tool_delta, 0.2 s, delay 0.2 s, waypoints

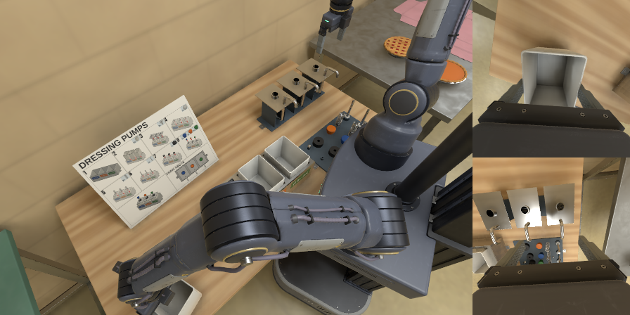R 323 602 902, 0 100 0, 77 0 64, 110. L -228 791 87, 0 100 0, 52 0 85, 100. Base. Camera 906, -4 83 55, 100 5 0

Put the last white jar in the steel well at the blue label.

R501501500500500500500 L500500491500500499490
